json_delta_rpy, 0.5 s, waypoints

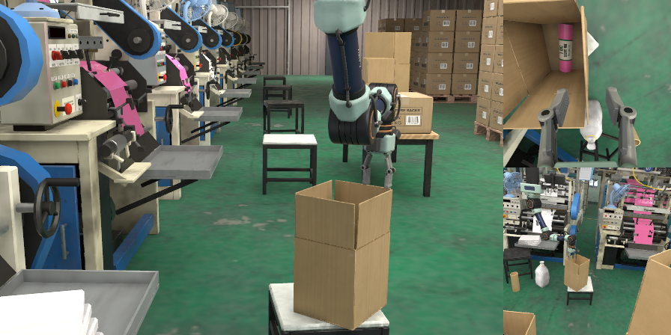R 443 -166 640, 1 2 -100, -57 -82 -2, 52. Base. Camera -1204 108 1017, 98 4 -20, 4 -100 0

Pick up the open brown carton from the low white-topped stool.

{"arm": {"position": {"x": 4.4, "y": 3.1, "z": -85.9}, "rotation": {"roll": 0.8, "pitch": -0.5, "yaw": 0.0}}}
